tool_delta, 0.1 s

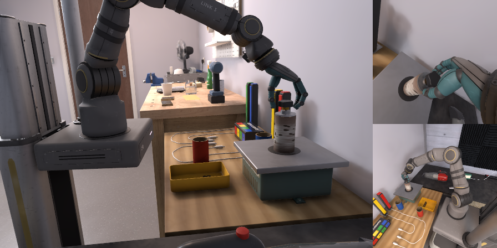R 256 131 700, -3 100 0, 99 3 -13, 45, tips 13 11 104, 18 69 105, 4 68 105. Base. Camera 365, -1 24 97, 100 5 0

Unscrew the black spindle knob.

R500504493497501574501t500499500i500500500m500500500 B500500500
